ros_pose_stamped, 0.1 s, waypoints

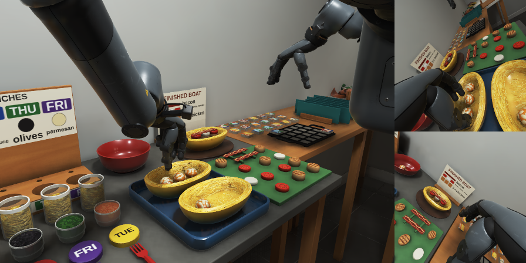R 449 -347 256, 0 0 -100, 100 0 0, 96, tips 17 -13 122, 29 106 123, 6 107 125, -18 107 121. L 498 90 118, 4 -5 -100, -46 89 -6, 37, tips 17 -20 124, 26 -74 124, 6 -74 125, -13 -40 66. Base. Camera 15 506 392, 66 -68 -31, -72 -70 1
right_pose: {position: {x: 0.4494, y: -0.3465, z: 0.2555}, orientation: {x: -0.707, y: -0.707, z: 0.000, w: 0.001}}
right_gripper: {position: 0.0960}
right_thumb: {thumb_x: 0.0168, thumb_y: -0.0127, thumb_z: 0.1219}
right_index: {index_x: 0.0291, index_y: 0.1060, index_z: 0.1235}
right_middle: {middle_x: 0.0056, middle_y: 0.1070, middle_z: 0.1246}
right_ring: {ring_x: -0.0180, ring_y: 0.1068, ring_z: 0.1211}
left_pose: {position: {x: 0.4977, y: 0.0902, z: 0.1178}, orientation: {x: -0.236, y: 0.971, z: -0.027, w: 0.016}}
left_gripper: {position: 0.0375}
left_thumb: {thumb_x: 0.0166, thumb_y: -0.0197, thumb_z: 0.1235}
left_index: {index_x: 0.0260, index_y: -0.0736, index_z: 0.1245}
left_middle: {middle_x: 0.0056, middle_y: -0.0738, middle_z: 0.1249}
left_ring: {ring_x: -0.0131, ring_y: -0.0403, ring_z: 0.0662}
base: {forward: 0.0000, left: 0.0000, turn_left: 0.000}

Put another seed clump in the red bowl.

right_pose: {position: {x: 0.4497, y: -0.3459, z: 0.2555}, orientation: {x: -0.707, y: -0.707, z: 0.000, w: 0.000}}
left_pose: {position: {x: 0.4128, y: 0.0913, z: 0.1078}, orientation: {x: -0.171, y: 0.985, z: -0.014, w: 0.002}}
left_gripper: {position: 0.0365}
left_thumb: {thumb_x: 0.0166, thumb_y: -0.0198, thumb_z: 0.1235}
left_index: {index_x: 0.0256, index_y: -0.0733, index_z: 0.1244}
left_ring: {ring_x: -0.0133, ring_y: -0.0406, ring_z: 0.0659}
base: {forward: 0.0001, left: 0.0000, turn_left: 0.000}
